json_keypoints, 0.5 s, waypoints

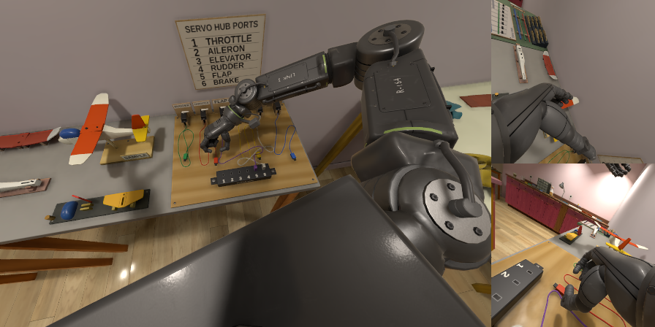R 418 -68 46, -27 26 -93, 18 96 22, 13, tips 14 21 90, 14 57 92, 5 36 62, -9 34 55, -17 33 50. L 461 211 361, 68 -69 -25, -56 -71 43, 81, tips 13 10 103, 18 -89 104, 3 -89 105, -11 -90 102, -24 -88 86. Base. Head -26 60. Camera 113 -28 489, 44 -21 -87, -43 -90 0
{"right": {"points": [450.4, -99.2, 157.6, 414.8, -83.7, 42.9, 420.7, -52.3, 50.0], "thumb": [14.0, 21.4, 90.3], "index": [14.3, 57.1, 91.8], "middle": [5.3, 36.5, 62.0], "ring": [-8.6, 34.0, 55.2], "little": [-17.5, 33.0, 49.9]}, "left": {"points": [379.5, 294.0, 391.3, 432.7, 175.5, 382.8, 488.9, 246.7, 339.2], "thumb": [12.6, 10.3, 103.3], "index": [17.8, -89.0, 104.3], "middle": [3.3, -89.5, 105.3], "ring": [-10.6, -90.1, 102.1], "little": [-23.7, -87.9, 85.7]}, "base": [0.0, 0.0, 0.000], "head": [-0.446, 1.053]}

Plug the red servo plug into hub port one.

{"right": {"points": [474.3, -91.1, 117.4, 413.5, -80.1, 13.2, 427.3, -50.1, 13.6], "thumb": [14.1, 21.0, 90.2], "index": [14.3, 57.3, 91.8], "ring": [-8.6, 34.1, 55.3], "little": [-17.1, 33.0, 49.9]}, "left": {"points": [379.5, 294.1, 391.1, 432.7, 175.7, 382.7, 489.0, 246.8, 339.1]}, "base": [-0.2, -0.1, 0.000], "head": [-0.445, 1.051]}
